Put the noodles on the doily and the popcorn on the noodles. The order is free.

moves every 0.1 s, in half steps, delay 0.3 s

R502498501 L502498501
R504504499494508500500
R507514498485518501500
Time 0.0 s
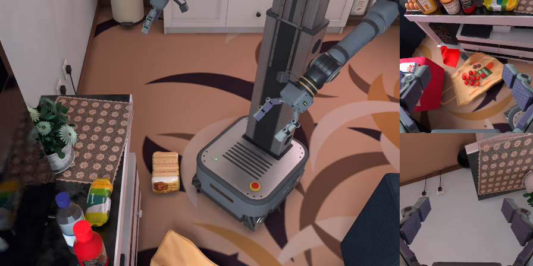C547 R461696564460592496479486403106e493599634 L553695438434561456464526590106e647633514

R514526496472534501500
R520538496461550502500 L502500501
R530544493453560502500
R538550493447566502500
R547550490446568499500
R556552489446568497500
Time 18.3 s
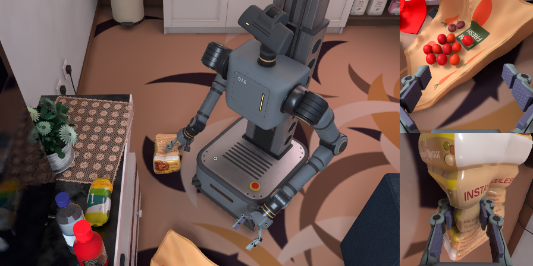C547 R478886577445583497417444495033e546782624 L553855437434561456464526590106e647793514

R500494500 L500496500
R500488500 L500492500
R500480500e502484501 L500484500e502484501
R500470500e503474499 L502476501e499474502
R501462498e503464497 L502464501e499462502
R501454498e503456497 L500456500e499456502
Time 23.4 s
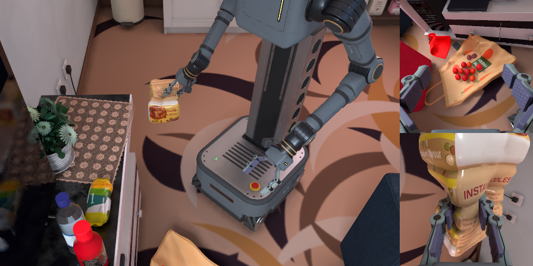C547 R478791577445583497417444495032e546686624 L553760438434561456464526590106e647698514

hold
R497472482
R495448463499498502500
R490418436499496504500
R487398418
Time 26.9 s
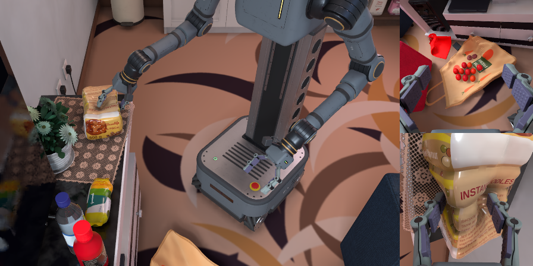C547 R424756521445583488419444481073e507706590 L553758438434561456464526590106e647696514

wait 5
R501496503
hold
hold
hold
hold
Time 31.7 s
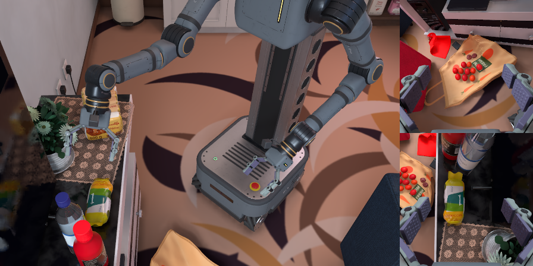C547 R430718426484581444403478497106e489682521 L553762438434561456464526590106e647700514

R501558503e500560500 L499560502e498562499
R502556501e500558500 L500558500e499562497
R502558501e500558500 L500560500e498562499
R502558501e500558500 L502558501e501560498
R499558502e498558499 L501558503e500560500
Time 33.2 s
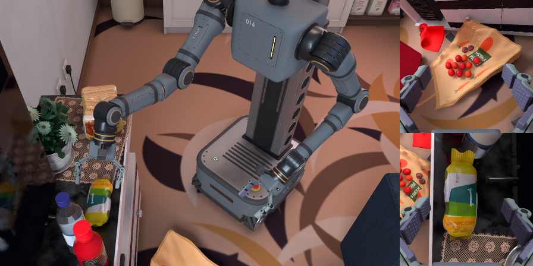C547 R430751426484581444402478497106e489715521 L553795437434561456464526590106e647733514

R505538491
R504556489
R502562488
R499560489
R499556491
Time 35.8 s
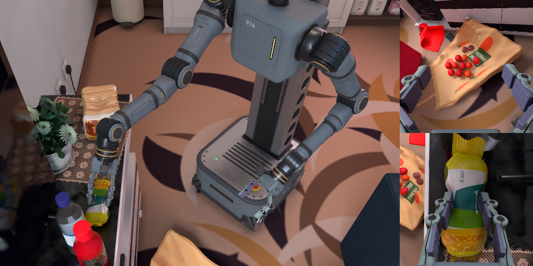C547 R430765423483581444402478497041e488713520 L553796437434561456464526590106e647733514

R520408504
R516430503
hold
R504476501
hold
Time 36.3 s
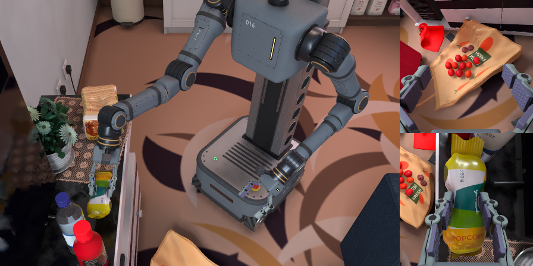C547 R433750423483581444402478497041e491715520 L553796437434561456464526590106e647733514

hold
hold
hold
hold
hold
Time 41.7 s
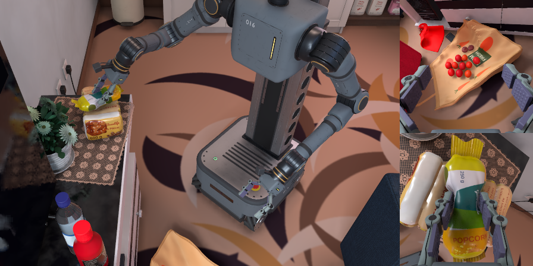C547 R417742520443581486449478583041e479726598 L553796438434561456464526590106e647733514

R502500501500500500540
R502498501500500500537
hold
hold
hold
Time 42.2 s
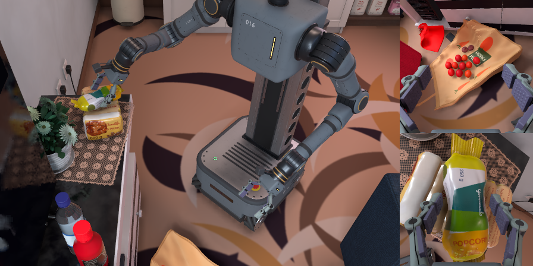C547 R417742520443581486449478583081e479726597 L553796438434561456464526590106e647733514

R504486501
R510462503
R521432507501500498500
R537406514501502492500
R560398524504504482500
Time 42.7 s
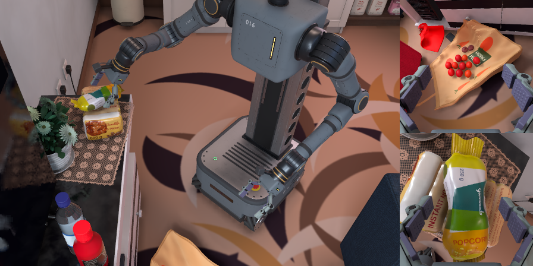C547 R417742520443581486449478583100e479726597 L553796438434561456464526590106e647733514

R581406537506506470500
R591424543507506465500
R585444543507506465500
R567462534506504470500
R543476523
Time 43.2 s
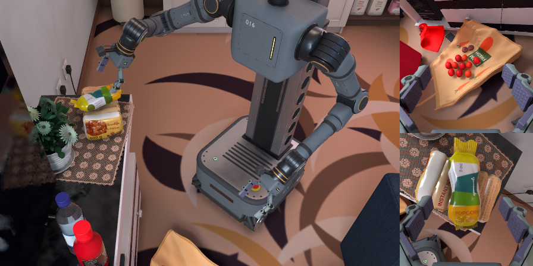C547 R426726524450586488449482584100e471715600 L553796438434561456464526590106e647733514

R521488513
hold
hold
hold
hold
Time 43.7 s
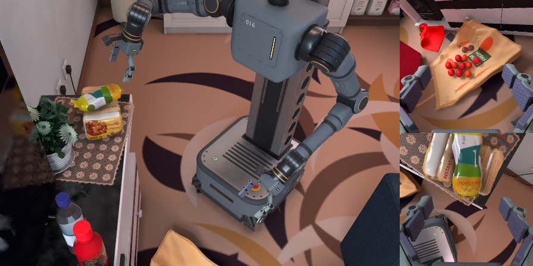C547 R436719529463592491448487585100e465697608 L553796438434561456464526590106e647733514

hold
hold
hold
hold
hold
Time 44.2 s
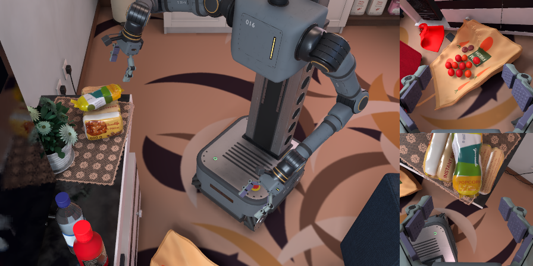C547 R436719529464593491448488585100e464695609 L553796438434561456464526590106e647733514

hold
hold
hold
hold
hold
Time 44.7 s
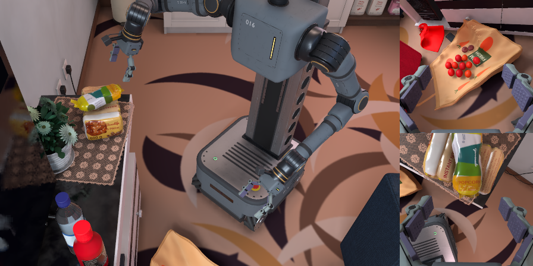C547 R436719529464593491448488585100e464695609 L553796438434561456464526590106e647733514

done
